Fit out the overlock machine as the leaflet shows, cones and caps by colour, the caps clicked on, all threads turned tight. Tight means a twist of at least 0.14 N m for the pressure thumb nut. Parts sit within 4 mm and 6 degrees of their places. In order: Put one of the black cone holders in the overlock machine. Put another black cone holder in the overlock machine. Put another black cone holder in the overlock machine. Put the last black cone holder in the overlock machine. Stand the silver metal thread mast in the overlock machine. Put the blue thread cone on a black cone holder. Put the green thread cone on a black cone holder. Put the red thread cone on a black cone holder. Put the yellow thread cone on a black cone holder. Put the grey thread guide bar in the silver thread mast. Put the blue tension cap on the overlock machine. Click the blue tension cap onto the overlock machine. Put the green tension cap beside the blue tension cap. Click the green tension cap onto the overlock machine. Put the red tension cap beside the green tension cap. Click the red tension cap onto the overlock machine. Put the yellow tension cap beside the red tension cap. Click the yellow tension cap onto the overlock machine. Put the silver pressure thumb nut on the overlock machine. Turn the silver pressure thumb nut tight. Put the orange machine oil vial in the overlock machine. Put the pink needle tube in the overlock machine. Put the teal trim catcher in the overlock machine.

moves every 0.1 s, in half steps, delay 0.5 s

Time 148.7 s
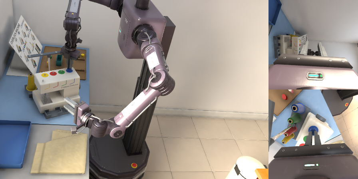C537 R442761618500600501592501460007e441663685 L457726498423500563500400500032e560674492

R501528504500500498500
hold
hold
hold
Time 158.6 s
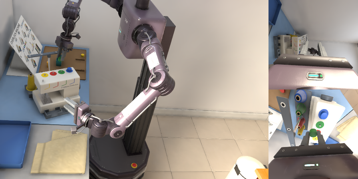C537 R428751617483597481574500433026e445660701 L457726498423500563500400501032e560674492

hold
hold
hold
hold
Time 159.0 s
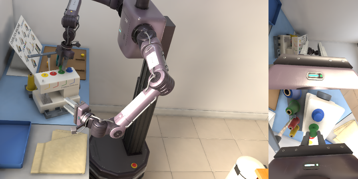C537 R431760610484597480578500438026e443664694 L457726498423500563500400500032e559673492

R501498504
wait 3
R501502502
R502506500
R502508500
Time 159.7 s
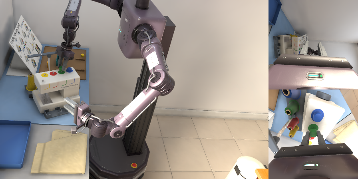C537 R431760611484597480578500438026e443664694 L457726498423500563500400500032e559673492

R502510500
R502510500
R501508502500500502500
R501508502
R501508502
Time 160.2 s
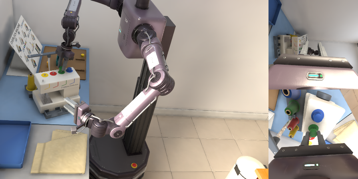C537 R431761611484597480578500438026e443665694 L457726498423500563500400500032e559673492

R501506502
R500504502
hold
R501498502
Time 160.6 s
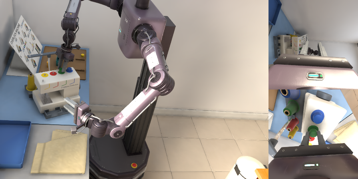C537 R431763610484597480578500438026e442666693 L456726498423500563500400500032e559673492

hold
hold
hold
hold
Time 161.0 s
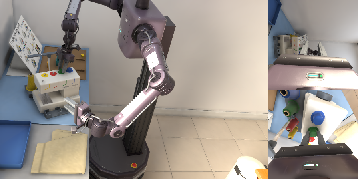C537 R431764610484597480578500438026e442667693 L457725499423500563500400501032e559673492

hold
R500500500500500500510
R498498500500500500508
R495486497
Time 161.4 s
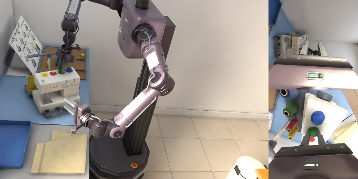C537 R431764610484597480578500438026e442667693 L456726498423500563500400500032e559673492

R494476492
R496476493
R500482500
R501488504
hold
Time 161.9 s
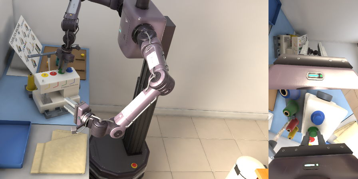C537 R431763610484597480578500438029e442666692 L457725499423500563500400501032e559673492

hold
R501500502500500500474
hold
hold
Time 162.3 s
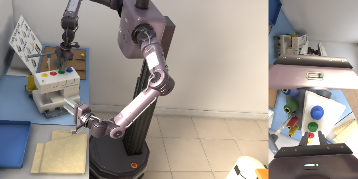C537 R429759609484597480578500438034e442665692 L456726498423500563500400500032e559673492

hold
R503498503
hold
hold
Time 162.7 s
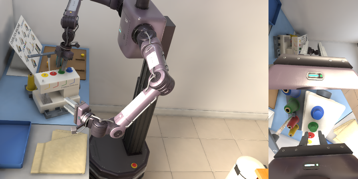C537 R430759609484597480578500438034e442665692 L456726498423500563500400500032e559673492

hold
R500500502
R501508502
R503516503
